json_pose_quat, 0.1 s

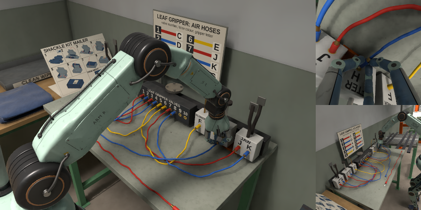R 618 -87 58, 22 0 -97, -19 98 -4, 10, tips 0 -18 146, 8 7 144, -9 7 144. Base. Camera -113 -495 752, 59 60 -54, 72 -70 0
{"arm": {"position": [0.618, -0.087, 0.058], "rotation": [0.113, -0.096, 0.989, -0.009], "gripper": 0.010, "thumb": [0.000, -0.018, 0.146], "index": [0.008, 0.007, 0.144], "middle": [-0.009, 0.007, 0.144]}, "base": [0.000, 0.000, 0.000]}

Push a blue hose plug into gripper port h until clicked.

{"arm": {"position": [0.617, -0.087, 0.056], "rotation": [0.162, -0.086, 0.983, -0.009], "gripper": 0.032, "thumb": [0.000, -0.025, 0.147], "index": [0.024, 0.012, 0.147], "middle": [-0.020, 0.011, 0.146]}}
